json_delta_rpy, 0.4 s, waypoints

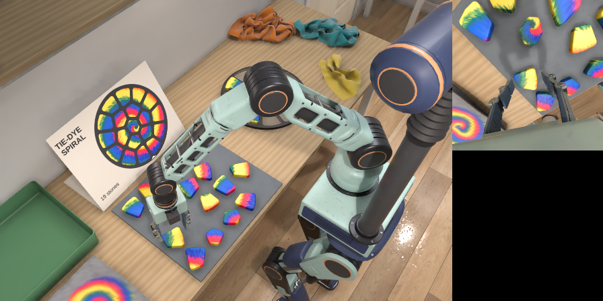R 380 403 61, 0 0 -100, -41 -91 0, 72. Base. Camera -95 760 1224, 36 -47 -80, -79 -61 0

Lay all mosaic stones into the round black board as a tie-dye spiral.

{"arm": {"position": {"x": -0.5, "y": 5.3, "z": -4.9}, "rotation": {"roll": 0.0, "pitch": 0.0, "yaw": -1.5}}, "base": {"forward": -0.2, "left": 0.0, "turn_left": 0.0}}
